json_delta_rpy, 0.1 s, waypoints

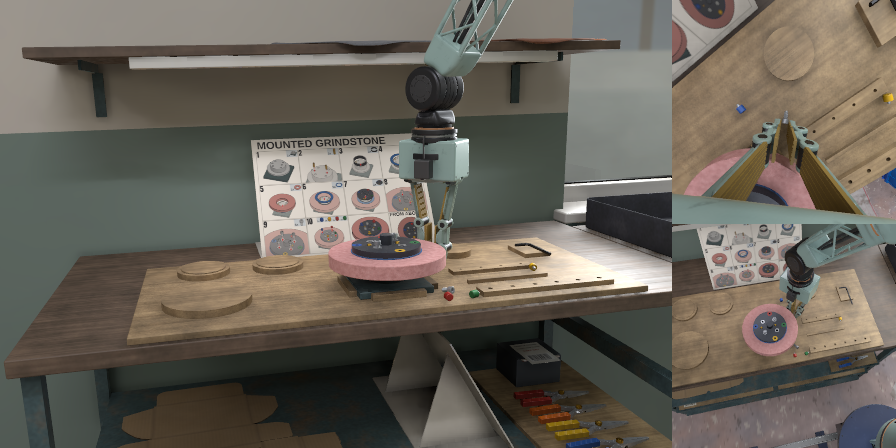R 655 388 38, 0 0 -100, -71 -71 0, 13. Base. Camera -508 852 381, 95 -21 -21, -23 -97 -3

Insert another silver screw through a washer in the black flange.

{"arm": {"position": {"x": -0.1, "y": -0.1, "z": 0.4}, "grip": 0.00}, "base": {"forward": -0.4, "left": -0.8, "turn_left": -0.1}}
